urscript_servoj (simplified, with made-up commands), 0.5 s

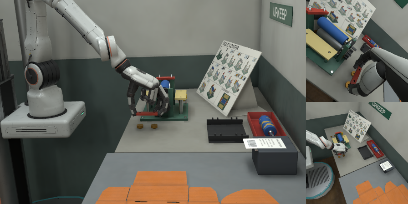R joints 26 -3 133 41 28 -78, 514 -126 70, 0 0 -100, 100 8 0, 69, tips 22 18 177, 33 100 177, 9 117 178, -14 60 80, -31 60 72. Torso joints 441. Base. Camera 669 -1569 532, -9 96 -28, 100 8 -5
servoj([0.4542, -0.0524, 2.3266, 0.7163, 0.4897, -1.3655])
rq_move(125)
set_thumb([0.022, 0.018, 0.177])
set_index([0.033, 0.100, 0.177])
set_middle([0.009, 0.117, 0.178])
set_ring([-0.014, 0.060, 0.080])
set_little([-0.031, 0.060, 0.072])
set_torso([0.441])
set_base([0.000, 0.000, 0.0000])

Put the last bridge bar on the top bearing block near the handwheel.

servoj([0.2938, -0.1699, 2.1547, 0.2317, 0.6838, -0.8330])
rq_move(153)
set_thumb([0.022, 0.032, 0.176])
set_middle([0.009, 0.103, 0.176])
set_ring([-0.014, 0.061, 0.079])
set_base([0.000, 0.000, -0.0002])
